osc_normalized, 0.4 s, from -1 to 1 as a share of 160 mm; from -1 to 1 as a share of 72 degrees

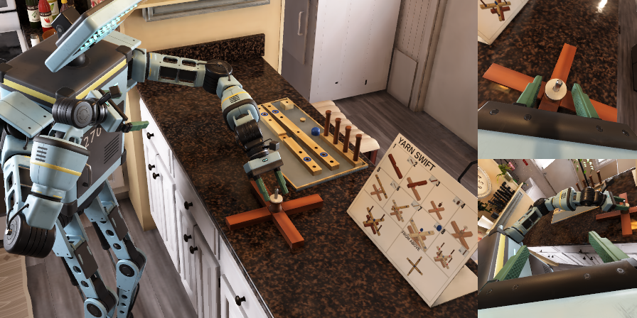R 282 -115 410, 18 90 -40, 86 -35 -39, 110. L 641 86 83, 60 -43 -67, -59 -81 -1, 56. Base. Camera 1058 -1260 1209, -30 76 -58, 93 38 1

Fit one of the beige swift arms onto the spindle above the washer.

[0.000, 0.000, 0.000, 0.000, 0.000, 0.000, -1.00, -0.071, 0.116, 0.295, 0.006, 0.001, -0.003, 0.20, 0.000, 0.000, 0.000]
